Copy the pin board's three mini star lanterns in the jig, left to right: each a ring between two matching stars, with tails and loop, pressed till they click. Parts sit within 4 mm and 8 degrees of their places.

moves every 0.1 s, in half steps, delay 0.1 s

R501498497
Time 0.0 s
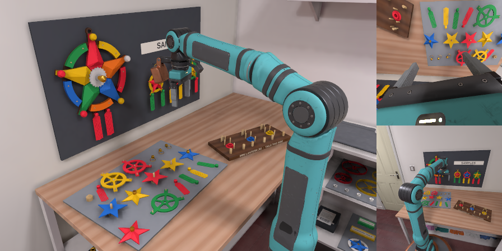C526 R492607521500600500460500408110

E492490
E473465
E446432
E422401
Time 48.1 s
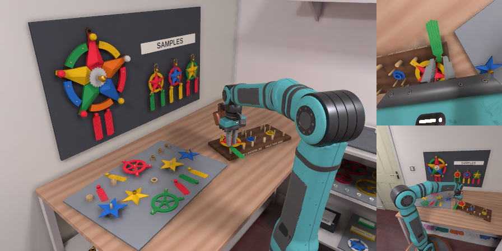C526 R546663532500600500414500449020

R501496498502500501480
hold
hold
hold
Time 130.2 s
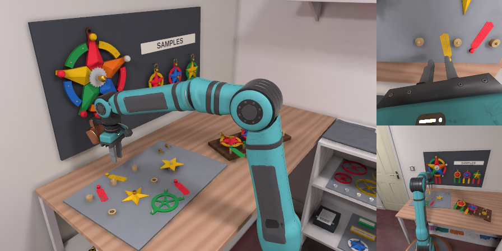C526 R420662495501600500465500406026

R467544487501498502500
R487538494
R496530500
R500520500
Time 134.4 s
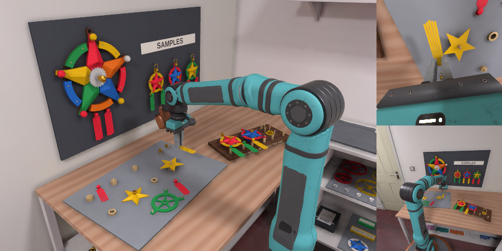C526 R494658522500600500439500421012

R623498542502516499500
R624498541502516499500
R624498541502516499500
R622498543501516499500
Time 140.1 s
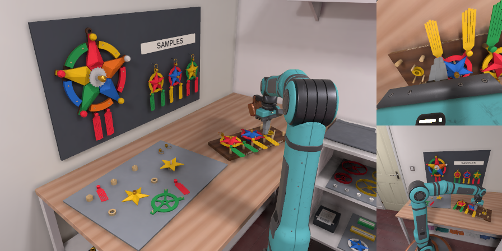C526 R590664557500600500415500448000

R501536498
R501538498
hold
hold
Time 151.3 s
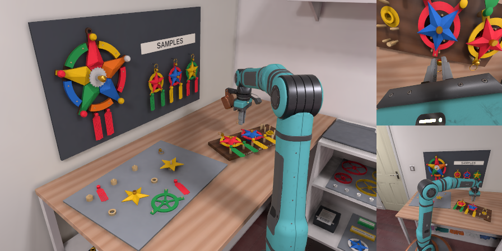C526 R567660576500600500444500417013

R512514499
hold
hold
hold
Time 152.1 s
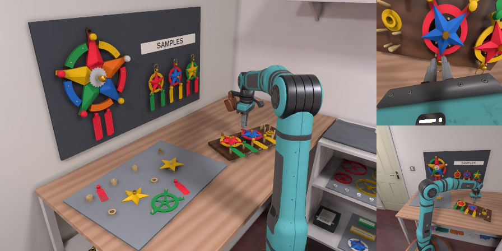C526 R568663577499600500441500419013

R500510497
R500508497
R502506499
R504502499
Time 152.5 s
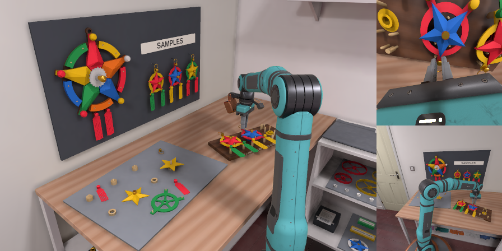C526 R568665577500600500441500419013

R504500499
hold
hold
R500498497500500500510
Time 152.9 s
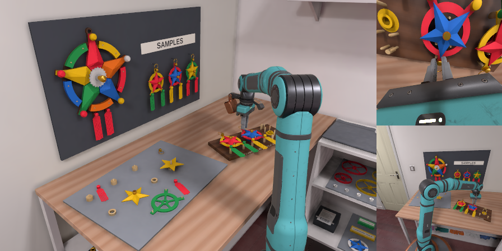C526 R569666577499600500441500419013

R500498497500500500507
hold
hold
R500494497
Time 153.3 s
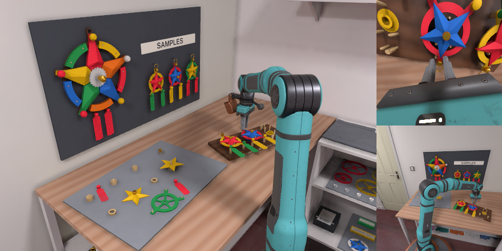C526 R569666577499600500441499419020

R500484497
R500476497
R498480501
R495490504
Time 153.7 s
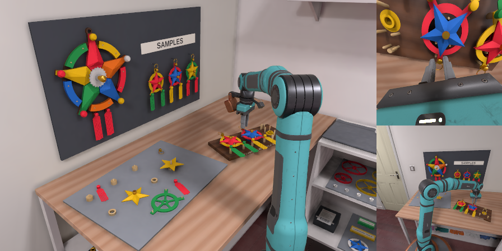C526 R568663577499600500441500419020

R495498504
hold
hold
R500498497500500500480
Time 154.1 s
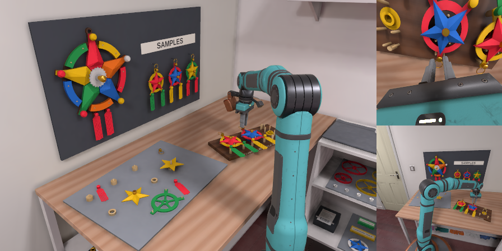C526 R568663578499600500441499419020

hold
hold
hold
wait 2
R500508497
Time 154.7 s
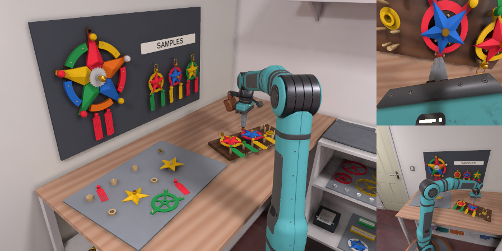C526 R568663578500600500441499419000

R500522497
R500532497
R500536497
R500536497
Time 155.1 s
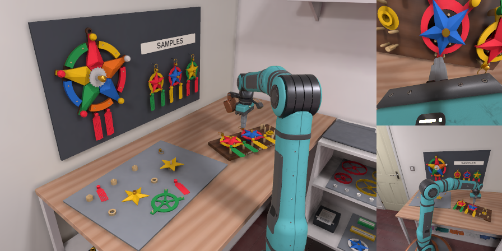C526 R568665578500600501441500419000

hold
hold
R500518497
R498498494498500501526
R481476481
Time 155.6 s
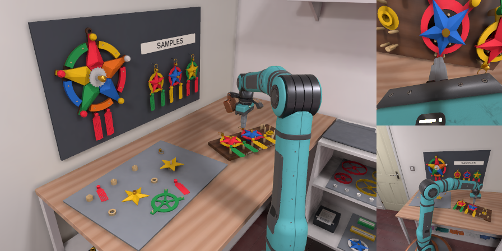C526 R568665578500600500441500419002

R458456464500500500500
R432452441
R413468425500500497500
R404486419
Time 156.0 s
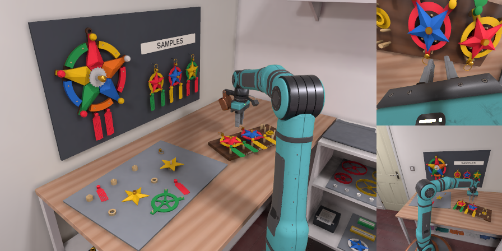C526 R557658569500600500441500419026

R402494418499500496500
R404496419499500496500
R402498418499500496500
R401498419499502496500
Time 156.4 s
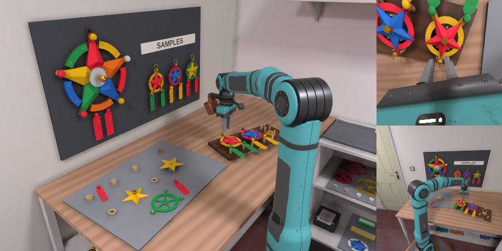C526 R536658552504600500441502419026

R401496419
R402496418499500496500
R402496418499500496500
R402498418499500496500
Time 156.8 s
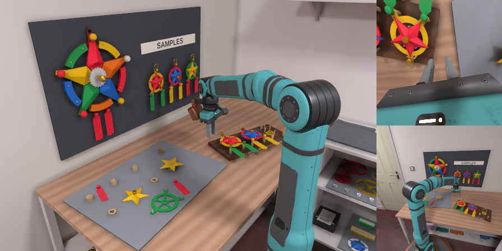C526 R520658540507600500441504420026

R401498419
R402498418499500496500
R402496418
R400498419499502496500
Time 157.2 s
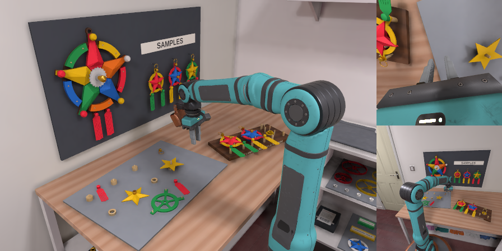C526 R500658523511599500441506420026

R402500421
R407504425499500498500
R417510432499500498500
R436514448
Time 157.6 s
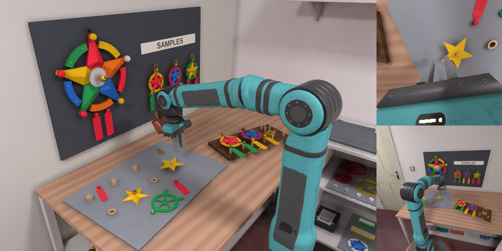C526 R485659512513599500440507420026

R455518463
R474522479
R486524488
R494516495
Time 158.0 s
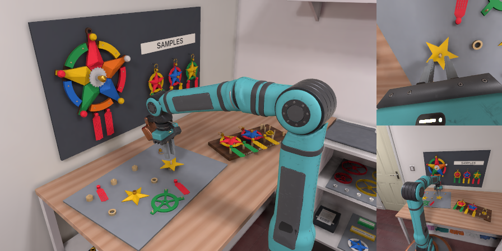C526 R479663507513599499440507420026

hold
R502500499
hold
hold
R503502498500500507500
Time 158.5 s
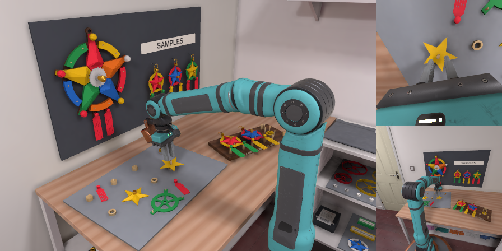C526 R479665506513599499440507420026

R506508498501500514500
R510510497502502519500
R509512498503502520500
R507518500
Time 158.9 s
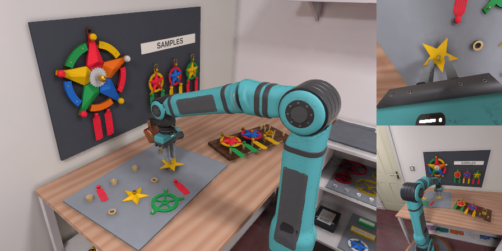C526 R480667506501600500439501421026

R504522499
R502520499
hold
R500502497
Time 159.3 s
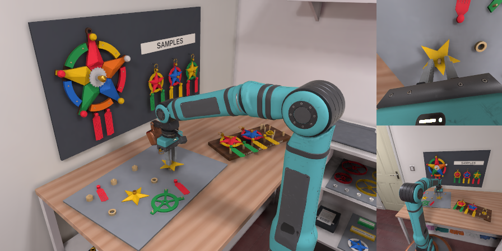C526 R480670506500600500439500421026

hold
R502498499500500500474
hold
hold
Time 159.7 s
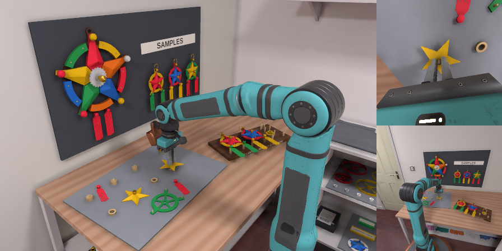C526 R480670506500600500439500421007

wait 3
R502478499
R503458500
R515430506
R533416517
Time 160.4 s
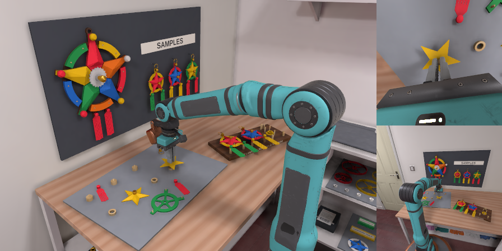C526 R480666507500600500439500421006

R561418534500502500500
R585436548500504500500
R601464559500506500500
R608482560500510500500
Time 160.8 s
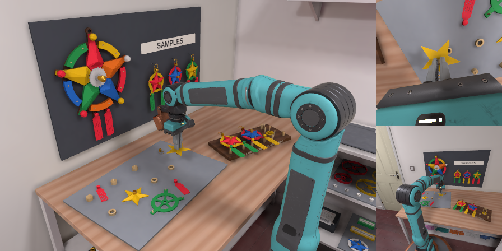C526 R492653513500600500438500422006

R611492562502510499500
R612496563502512499500
R611500565502512499500
R611500565501512499500
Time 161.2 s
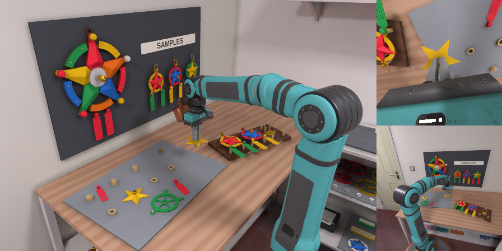C526 R514651526499600500432499427006

R611500564501512499500
R612500564500512497500
R612500564500512497500
R613500564501512499500
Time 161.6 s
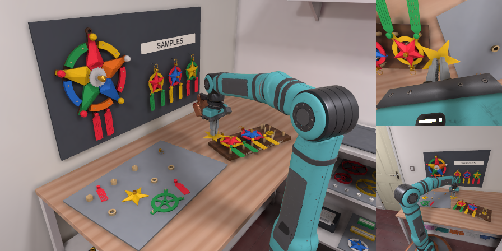C526 R532651537499600499427499431006

R613498564501512499500
R611500564501512499500
R611500564501510498500
R611500563501510498500
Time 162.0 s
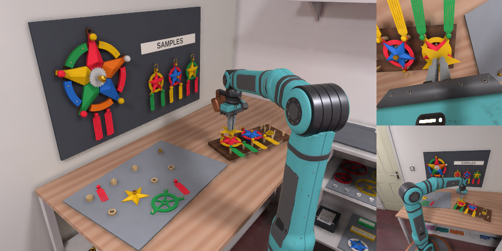C526 R552651549499600500422499437006

R611498563501512498500
R611498563501512498500
R611500565501512498500
R611500564501512498500
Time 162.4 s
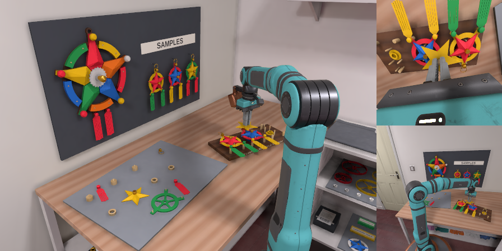C526 R572651560499600500418499443006

R611502564499512497500
R610506562499510497500
R602516559501508498500
R588524551
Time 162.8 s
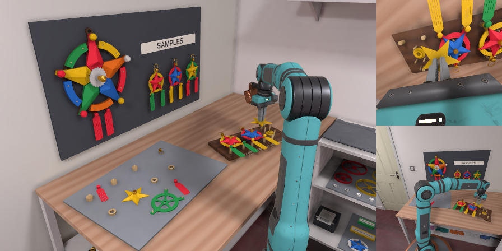C526 R592652572499600499414499449006

R565532536
R541532521
R520534509501500498500
R510528503
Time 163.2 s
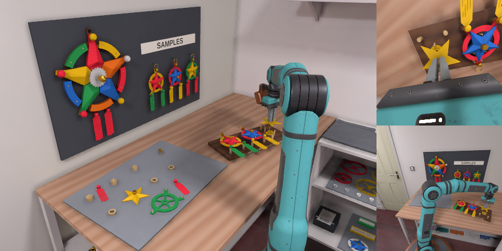C526 R603658579499600500413499450006

R504518500
hold
hold
hold
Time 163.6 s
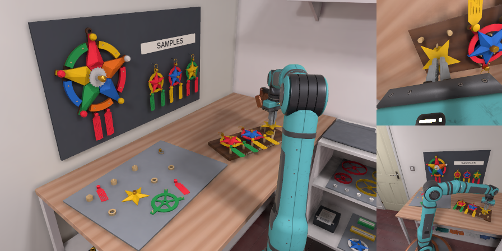C526 R603661579500600500413500450006

R499502497
R499508497
R499512497
R501516498
R501516498
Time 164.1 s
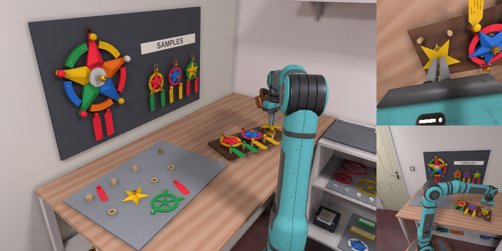C526 R603664579500600500413500450006

R501514498
R502510497
R502508497
R501508498
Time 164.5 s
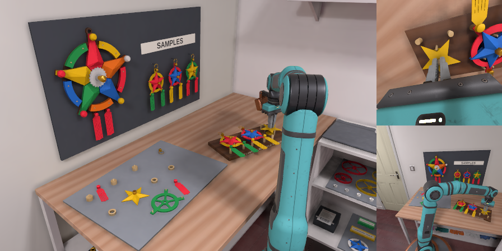C526 R603666579500600500413500450006

R501506498
hold
hold
R501500498500500500519
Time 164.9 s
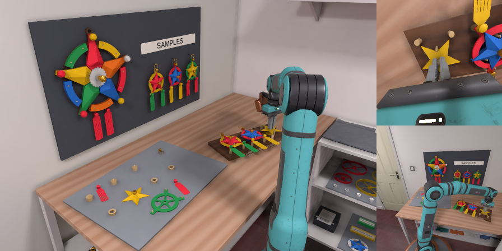C526 R603667579500600500413500450006

hold
hold
hold
R500496496
hold
